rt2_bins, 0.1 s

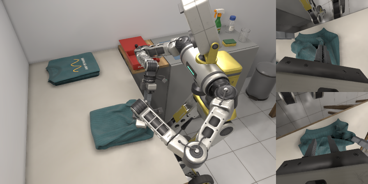R 321 -52 867, 20 36 -91, -5 93 36, 38. L 376 93 877, -22 -33 -92, 36 85 -39, 3. Base. Camera 585 779 1748, -18 -71 -68, -97 25 -1

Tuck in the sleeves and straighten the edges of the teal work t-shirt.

0 128 134 126 121 117 130 168 128 128 128 128 128 128 242 128 128 128
